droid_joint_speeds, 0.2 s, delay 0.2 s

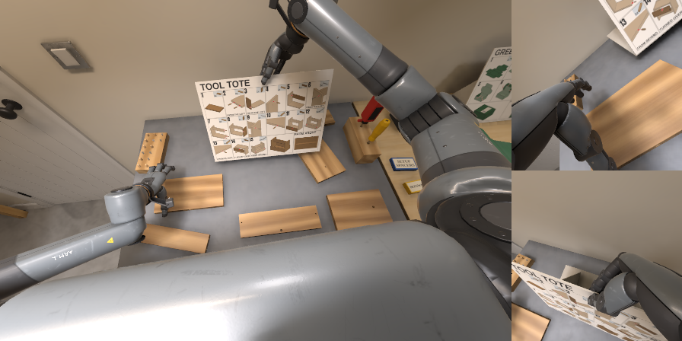R joints 51 47 -36 92 77 -84 62, 624 -119 302, -42 51 -75, 86 -4 -51, 0, tips 17 38 123, 24 51 125, 6 53 125, -13 54 120. L joints 6 78 -62 126 -5 -47 87, 408 253 62, 0 2 -100, -100 4 0, 96, tips 17 37 106, 32 -130 106, 6 -131 107, -21 -131 104. Torso joints 843. Base. Head -9 62. Camera 113 -11 698, 46 -7 -89, -16 -99 0

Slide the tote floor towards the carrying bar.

[0.34, -0.44, -0.18, -0.55, -0.13, 0.09, 0.00, 1.00, 0.000, 0.000, 0.000, 0.000, 0.000, 0.000, 0.000, 0.000, 0.000, 0.000, 0.000, 0.000, 0.00, 0.00, 0.00, 0.00, 0.00, 0.00, 0.00, 0.00, 0.000, 0.000, 0.000, 0.000, 0.000, 0.000, 0.000, 0.000, 0.000, 0.000, 0.000, 0.000, 0.000, 0.000, 0.000, 0.00, 0.00, 0.00]
